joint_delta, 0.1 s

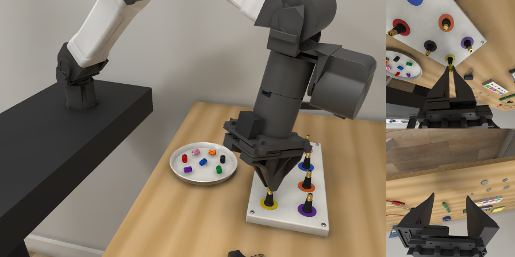R joints -13 -4 133 29 77 -3, 338 -325 75, 40 14 -91, 9 98 19, 75. L joints 17 47 65 74 76 -113, 496 165 58, -16 -20 -97, 77 -63 1, 10. Camera 523 -261 392, -30 81 -50, 94 34 -1

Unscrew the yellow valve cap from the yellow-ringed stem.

L500491515459490665495
